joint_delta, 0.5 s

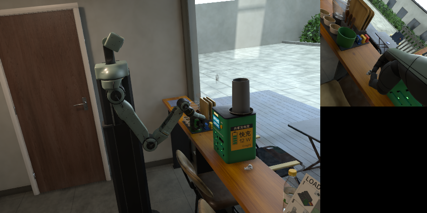R joints -91 19 119 12 -103 -14, 12 533 115, 1 0 -100, -37 93 0, 0, tips 22 45 129, 25 62 131, 8 54 76, -13 52 67. Torso joints 672. Base. Camera 1691 22 881, -94 14 -31, 18 98 -11

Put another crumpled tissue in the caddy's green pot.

R390588362560528420500t501508496i501493496m500500500r500500501 B500500500
